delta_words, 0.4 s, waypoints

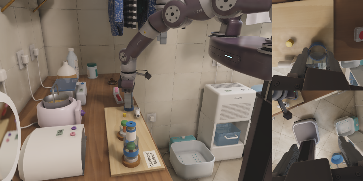R 119 116 966, 0 100 0, -3 0 100, 94. L -32 391 857, 0 100 1, 10 -1 100, 44. Camera 1236, 0 36 93, 100 -1 0

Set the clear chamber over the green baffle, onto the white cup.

R right 0 tipaway 0 L left 1 up 58 near 47 tipaway 0 close 7
